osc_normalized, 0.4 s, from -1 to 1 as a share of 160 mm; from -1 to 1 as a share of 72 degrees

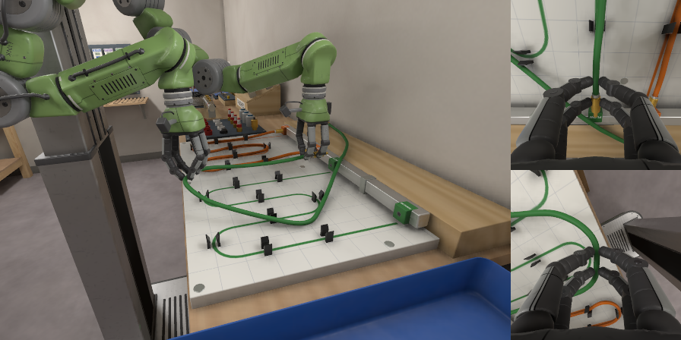R 152 -213 48, 1 -7 -100, -91 42 -4, 5, tips 18 -9 148, 18 12 148, -18 11 148, -18 -10 148. L 482 -170 35, 0 1 -100, 2 100 1, 6, tips 19 11 147, 18 -11 147, -18 -12 146, -18 13 146. Base. Camera 150 -815 299, 24 89 -40, 96 -27 -3

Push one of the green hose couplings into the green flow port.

[-0.006, 0.002, -0.160, -0.003, 0.025, 0.241, 1.00, 0.000, 0.000, 0.000, 0.000, 0.000, 0.000, 0.000, 0.000, 0.000, 0.000, 0.000, 0.000, 0.001, -0.006, -0.189, 0.000, 0.000, 0.000, 1.00, 0.000, 0.000, 0.000, 0.000, 0.000, 0.000, 0.000, 0.000, 0.000, 0.000, 0.000, 0.000, 0.000, 0.000, 0.000]
